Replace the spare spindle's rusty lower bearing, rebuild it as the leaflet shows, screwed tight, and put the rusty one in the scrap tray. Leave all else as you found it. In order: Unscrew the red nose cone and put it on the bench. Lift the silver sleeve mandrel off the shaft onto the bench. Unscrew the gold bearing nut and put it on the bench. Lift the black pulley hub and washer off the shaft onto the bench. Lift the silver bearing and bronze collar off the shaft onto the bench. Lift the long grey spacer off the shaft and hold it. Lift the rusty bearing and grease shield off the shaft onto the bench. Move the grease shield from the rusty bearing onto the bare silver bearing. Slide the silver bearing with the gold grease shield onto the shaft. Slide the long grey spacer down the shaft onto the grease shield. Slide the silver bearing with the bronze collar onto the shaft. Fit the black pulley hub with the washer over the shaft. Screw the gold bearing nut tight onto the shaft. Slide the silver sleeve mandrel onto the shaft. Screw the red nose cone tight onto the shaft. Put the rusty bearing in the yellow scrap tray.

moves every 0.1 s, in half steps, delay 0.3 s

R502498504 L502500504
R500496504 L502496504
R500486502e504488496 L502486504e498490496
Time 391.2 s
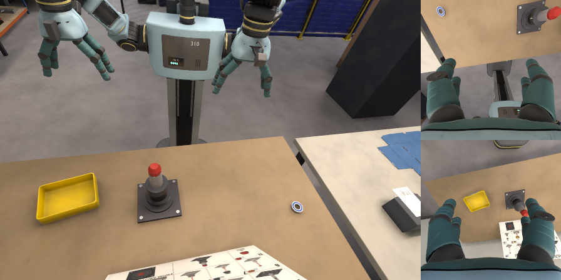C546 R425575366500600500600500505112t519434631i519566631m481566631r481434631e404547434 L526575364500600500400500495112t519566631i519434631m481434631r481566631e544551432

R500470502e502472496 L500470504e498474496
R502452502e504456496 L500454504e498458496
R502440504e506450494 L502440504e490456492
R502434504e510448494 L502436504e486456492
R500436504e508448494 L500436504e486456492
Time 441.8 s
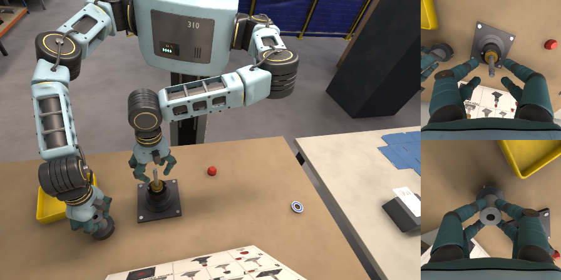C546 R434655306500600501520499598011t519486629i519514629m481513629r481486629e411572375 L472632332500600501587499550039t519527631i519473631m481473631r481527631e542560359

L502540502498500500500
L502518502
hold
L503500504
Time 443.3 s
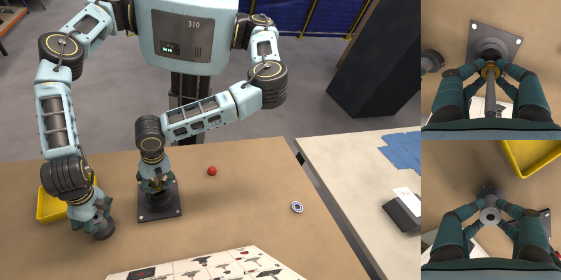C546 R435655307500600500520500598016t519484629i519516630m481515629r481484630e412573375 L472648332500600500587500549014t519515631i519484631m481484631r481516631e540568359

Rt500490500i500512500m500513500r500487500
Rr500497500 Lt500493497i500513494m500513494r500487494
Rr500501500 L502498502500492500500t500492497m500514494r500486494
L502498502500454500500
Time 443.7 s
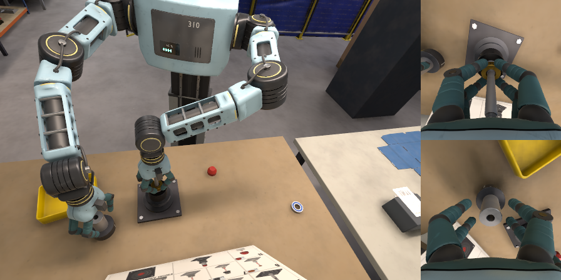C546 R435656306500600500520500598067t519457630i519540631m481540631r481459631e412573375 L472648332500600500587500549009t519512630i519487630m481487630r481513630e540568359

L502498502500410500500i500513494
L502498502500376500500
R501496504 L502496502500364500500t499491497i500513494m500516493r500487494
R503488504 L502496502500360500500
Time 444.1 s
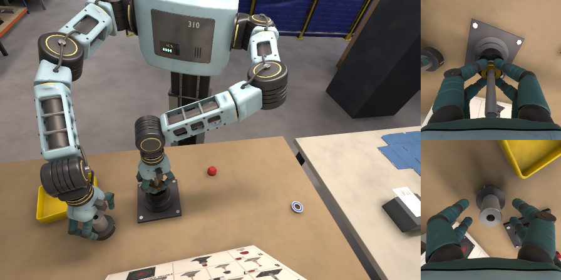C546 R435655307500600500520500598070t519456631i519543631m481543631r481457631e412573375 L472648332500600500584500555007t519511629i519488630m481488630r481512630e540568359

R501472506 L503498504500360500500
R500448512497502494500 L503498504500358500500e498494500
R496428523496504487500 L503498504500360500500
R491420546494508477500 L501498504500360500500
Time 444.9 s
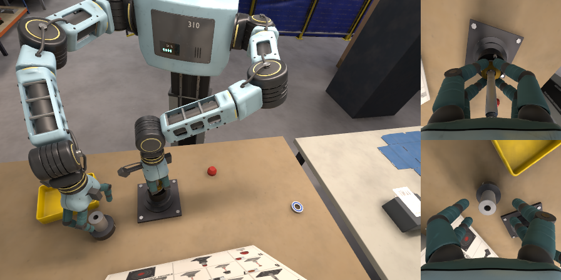C546 R434645309506600497522501597070t519456631i519543631m481543631r481457631e401565378 L472648332500600501443499582006t519511629i519489629m481489630r481512630e540567359

R480482623491512459500e388502620 L502498502500360498500e493492497
R480486623489512459500 L502498502500360500500
R483488616490510463500 L502498502500360500500
R487490595493508469500 L502498502500360500500
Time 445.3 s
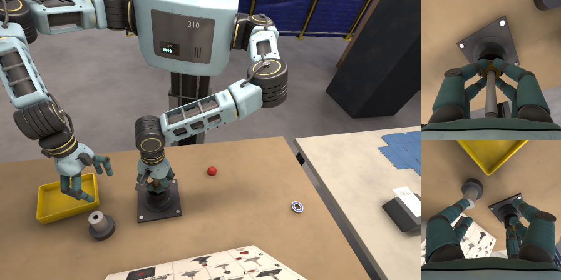C546 R431637326527596490529502596070t519457631i519543631m481543631r481457631e378559394 L472648332500600500401500513006t519511629i519489629m481489630r481512630e540567359

R491494568494506479500 L502498502500360500500
R496496539498504486500 L502498502500360500500
L502498502500360500500
L502498502500360500500
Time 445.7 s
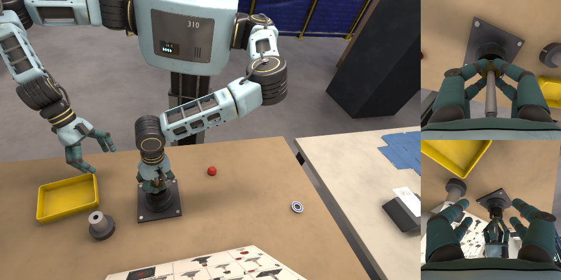C546 R428635346546587481536502593070t519457631i519543631m481543631r481457631e362562416 L472648332500600500424500435006t519511629i519489629m481489630r481512630e539566359

Re501498496 L502498502500360500500e490490502
L502498502500360500500
L502498502500360500500
L502498502500360500500
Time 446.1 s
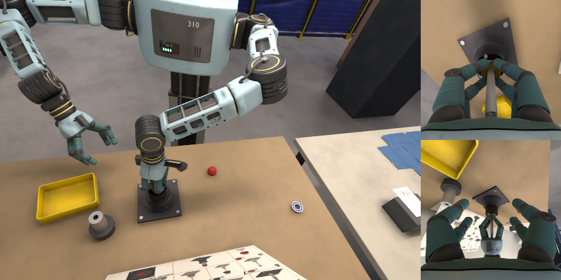C546 R427634350551584479538501593070t519457631i519543631m481543631r481457631e360564423 L472648332500600500497500400005t519511629i519489629m481489630r481512630e539565359

L502500502500368500500
L502500502500406500500
L502498502500450502500
hold
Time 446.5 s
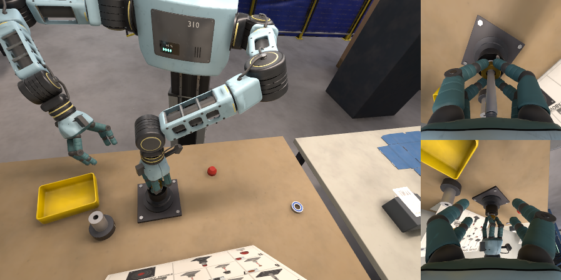C546 R427634350551584479538500593070t519456631i519543631m481543631r481457631e360563423 L472648332500600500572500430005t519511629i519489629m481489630r481512630e538563359

hold
hold
hold
hold
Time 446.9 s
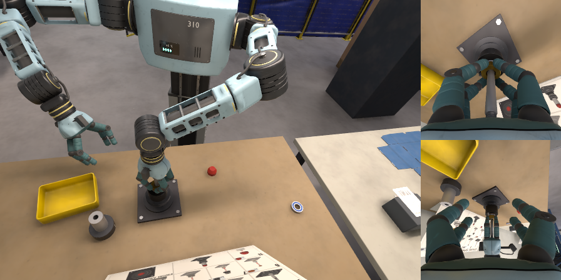C546 R427634350551584479538500593070t519456631i519543631m481543631r481457631e360563423 L472648332500600500594500465005t519511629i519489629m481489630r481512630e538562359

R505498503
L502500502500500500500m500514494r500486494
hold
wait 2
L502500502500504500500t500496498i500507497m500507497r500493497
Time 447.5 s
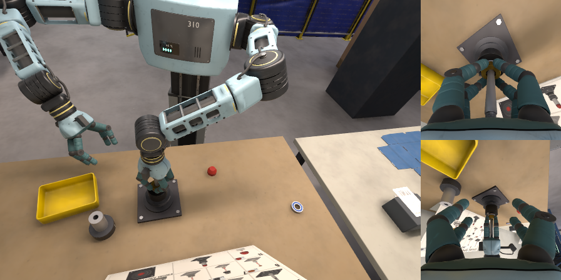C546 R428634350551584479538500593070t519456631i519543631m481543631r481457631e360563423 L472648332500600500594500465005t519511629i519489629m481489630r481512630e538562359

L502500502500506500500t500499500i500499500m500499500r500499500
L502500502500508500500t500502500i500498500m500498500r500502500
L503500504500516500500t500504500i500496500m500496500r500504500
L503500504500552500500t499510500i500492500m500491500r500509500
L503500504500592500500t499512501i500490501m500489501r500511500
L502498502500624500500t499510502i500491501m500490501r500509501
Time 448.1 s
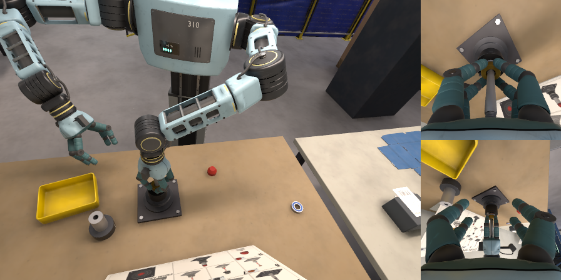C546 R428634350551584479538500593070t519456631i519543631m481543631r481457631e360563423 L472647332500600500593500463008t520511630i519487630m481487630r481513630e538563359

L502498502500634500500t499504501i500496501m500496501r500504501
L502498502500638500500r500500501
L502500502500638500500t500499500m500501500
L502500502500638500500r500499500e500504500
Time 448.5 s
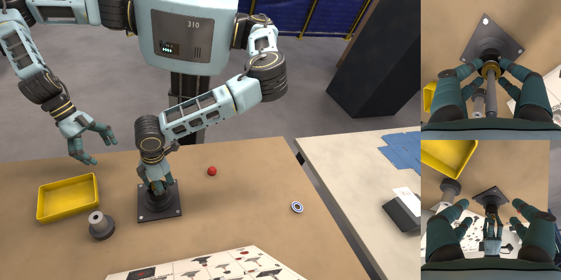C546 R428634350551584479538500593070t519456631i519543631m481543631r481457631e360563423 L472648332500600500568500427029t519523630i519478630m481477631r481523630e538564359

L503500504500638500500
L503498504500638502500
L503498504500640502500
L502500502498640502500
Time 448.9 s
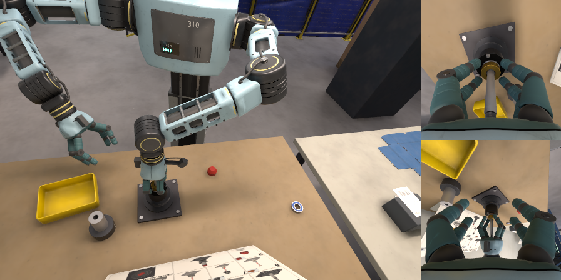C546 R428634350551584479538500593070t519457631i519543631m481543631r481457631e360563423 L472648332500600500492500400031t519523631i519477631m481476631r481523631e539565359

R504500501 L502500502498638500500
L502500502498638500500
L502498502500638500500
L502498502500638500500
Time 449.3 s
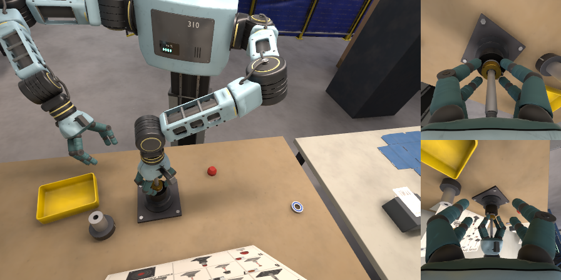C546 R428634350551584479538500593070t519456631i519543631m481543631r481457631e360563423 L472647333500600501421500438030t519523631i519477631m481477631r481523631e539566359

L502500502500638500500
L502500502500638500500e496498501
L502500502500638502500
L502498502500638502500
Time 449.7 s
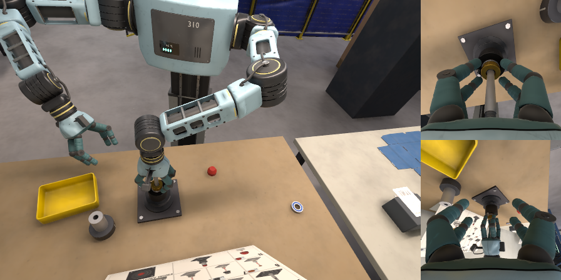C546 R428635350551584479538500593070t519456631i519543631m481543631r481457631e360563422 L472647332500600500401500516030t519523631i519477631m481477631r481523631e540567359

L502500502500638500500
L502498502500638500500
L502498502500638500500
L502498502500638500500
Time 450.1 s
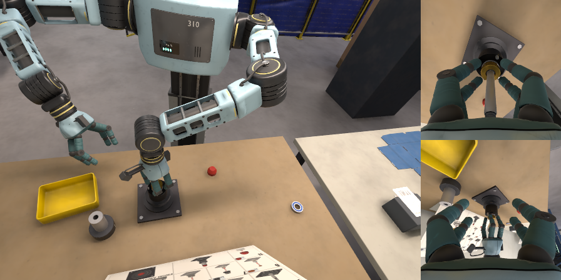C546 R428635350551584479538500593070t519456631i519543631m481543631r481457631e360563422 L472648332500600500445500583030t519523631i519477631m481477631r481523631e540567359

L502500502500638500500
L502500502500638500500
L502500502500632502500
L503500504500594502500
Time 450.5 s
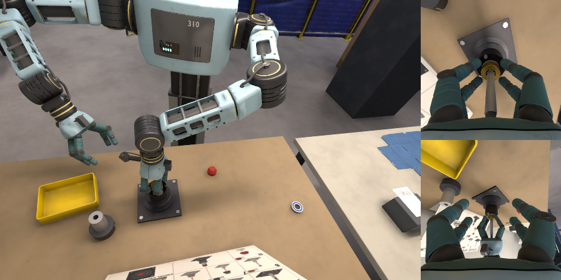C546 R428635350551584479538500593070t519457631i519543631m481543631r481457631e360563422 L472647332500600500524500597030t519523631i519477631m481477631r481523631e540568359

hold
hold
L502498502
hold
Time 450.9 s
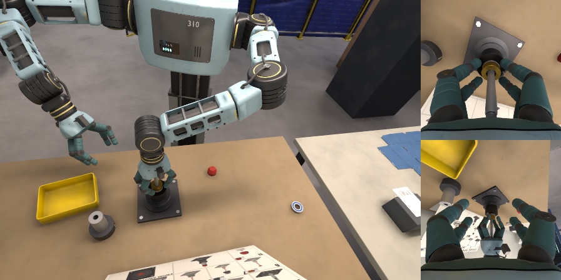C546 R428635350551584479538500593070t519456631i519543631m481543631r481457631e360563422 L472648332500600500584500554030t519523631i519477631m481477631r481523631e540569359

Lt500494500i500506500m500506500r500494500
Lt500488500i500512500m500512500r500488500
Lt500489500i500512500m500512500
Lt500497499i500505499m500505499r500494498
Lt500496497i500508496m500509496r500490495
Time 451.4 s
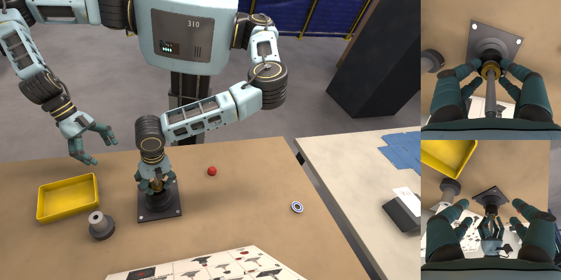C546 R428635350551584479538500593070t519456631i519543631m481543631r481457631e360563422 L472648332500600500587500549028t519522631i519478631m481478631r481522631e541569359

Lt500494497i500510495m500511495r500488494
L502498502500494500500i500509496
L502498502500454498500t500494498i500509496m500510496r500489496
L502498502500410498500
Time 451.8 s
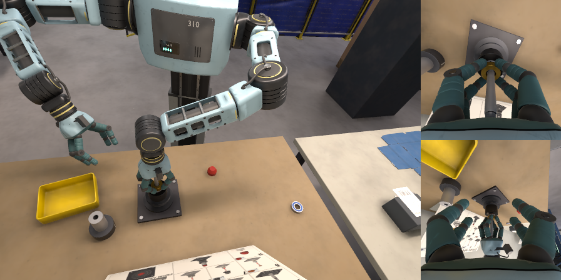C546 R428635350551584479538500593070t519457631i519543631m481543631r481457631e360563422 L472648332500600500587500549011t519514630i519486631m481486631r481514631e541569359

L502498502500376500500m500510496
L502498502498364500500t500493498i500511496m500512495r500487495e494494499
L502498502498360500500t500492497i500513495m500514494r500486494
L502498502498360500500t499491496i500514494m500515493r500484493
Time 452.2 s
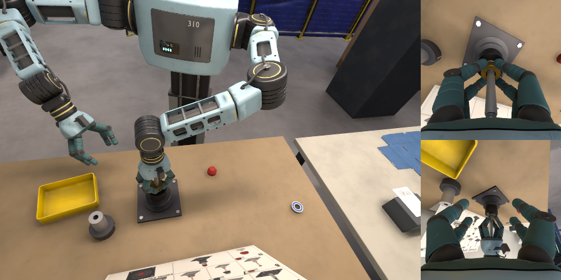C546 R428635350551584479538500593070t519456631i519543631m481543631r481457631e360563422 L472648332500600500574500567009t519512630i519487630m481487630r481513630e540569359

L502496502500360500500
L502496502500360502500i500515494m500516493r500484493
L502496502500360500500
L502496502498360500500e498494500
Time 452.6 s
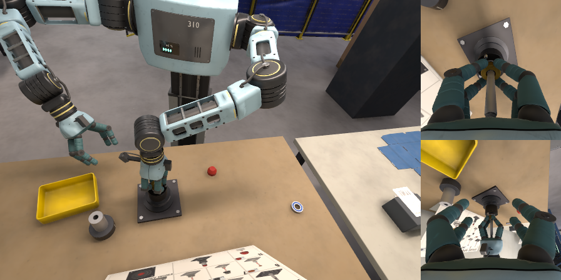C546 R428635350551584479538500593070t519456631i519543631m481543631r481457631e360563422 L472648332501600500502500600007t519511630i519488630m481487630r481512630e540568359

L502498502498360500500
L502498502498360500500
L502498502500360500500
L502496502500360500500e496490501
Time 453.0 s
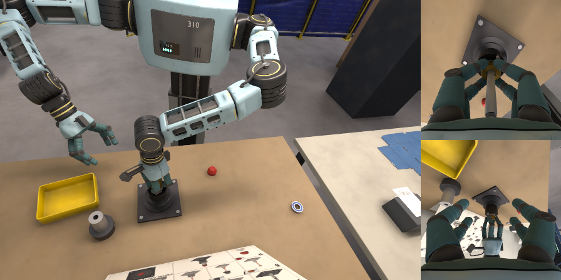C546 R428635350551584479538500593070t519456631i519543631m481543631r481457631e360563422 L472648332500600500427500569007t519512630i519488630m481488630r481512630e540568359

L502496502500360500500
L502496502500360500500
L502498502500360500500
L502498502498360500500
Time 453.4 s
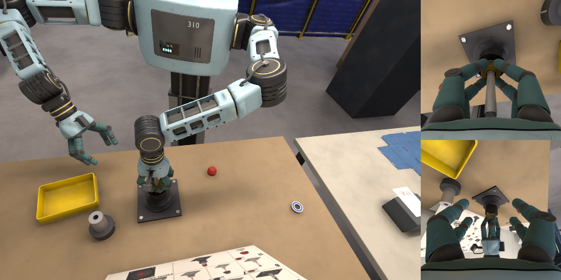C546 R428635350551584479538500593070t519456631i519543631m481543631r481457631e360563422 L472648332500600500400500492007t519512630i519488630m481488630r481512630e539567359

L502496502498360500500
L502496502500360500500
L502498502500360500500
L502498502500360500500e490488502
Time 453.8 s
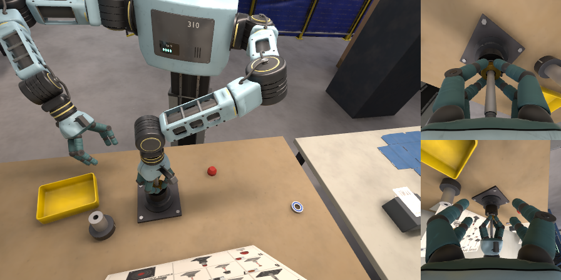C546 R428635350551584479538500593070t519456631i519543631m481543631r481457631e360563422 L472648332500600500439500421007t519512630i519488630m481488630r481512630e539565359

L502496502500360500500
L502496502500360500500
L502496502500360500500
L502498502500368500500
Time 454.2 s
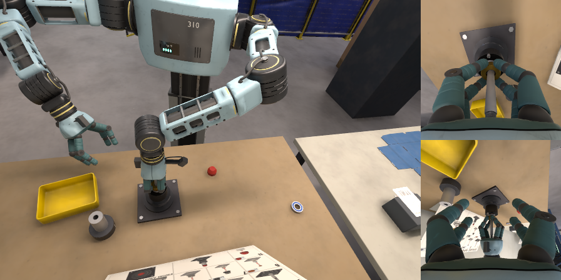C546 R428635350551584479538500593070t519456631i519543631m481543631r481457631e360563422 L472647332500600500517500402007t519512630i519488630m481488630r481512630e539564359

L502498502500406500500
hold
L502498502500484500500
R502498502 Lt500495499i500509496m500511496r500490496
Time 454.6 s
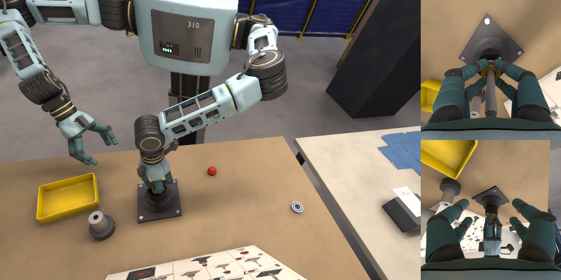C546 R428635350551584479538500593070t519456631i519543631m481543631r481457631e360563422 L472647332500600500584500446007t519512630i519488630m481488630r481512630e538562359

hold
Lt500496499i500507497m500508497r500492497
L502498502500504500500t500498499i500503499m500503499r500497499
L502498502500506500500t500501499i500499500m500499500r500501500
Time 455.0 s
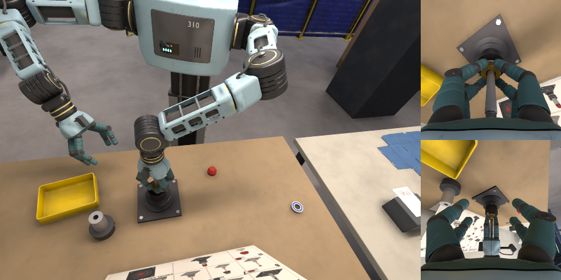C546 R428635350551584479538500593070t519456631i519543631m481543631r481457631e360563422 L472647332500600500594500465008t519512630i519488630m481487630r481512630e537562359

L502498502500508500500t500503500i500497500m500497500r500503500
L502498502500516500500t499505500i500496500m500495500r500504500
L502498502500552500500t499510501i500491500m500491500r500509500
L502498502500592500500t499510501i500490500m500491500r500510500
L502500502500624500500t500505500i500493500m500495500r500506500
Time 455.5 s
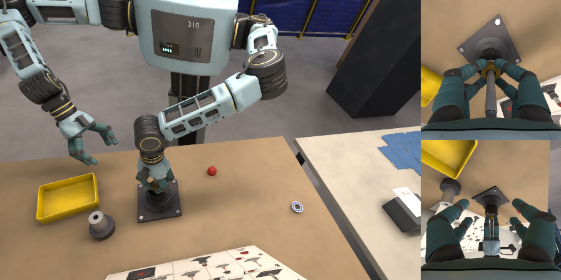C546 R428635350551584479538500593070t519457631i519543631m481543631r481457631e360563422 L472647332501600500593500463011t519513630i519486630m481486631r481514631e537562359

L502500502500636500500t500501500i500497500r500502500
L503500504500638500500i500500501
L503498504500638502500
L502498502500638502500
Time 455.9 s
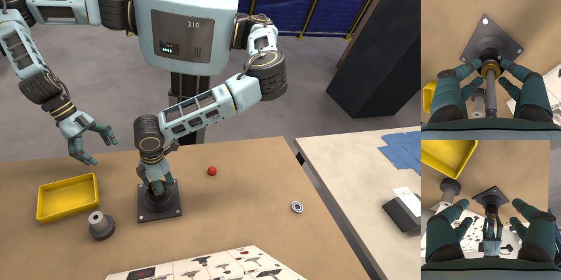C546 R428635350551584479538500593070t519456631i519543631m481543631r481457631e360563422 L472647332501600500568500427030t518523631i519477631m481477631r481523631e538563359

L502498502500638500500
L502500502500638500500
L503500504500638500500
L502500502500638500500
